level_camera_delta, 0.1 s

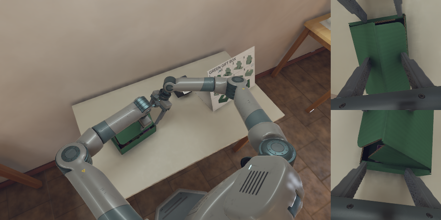R -40 1059 588, -38 87 -31, -63 0 78, 84. L -109 985 511, -15 97 19, 61 24 -76, 66. Base. Camera 1149, 4 85 52, 100 -4 0

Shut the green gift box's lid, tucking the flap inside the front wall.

R502513499501500498501 L498518502519500517487
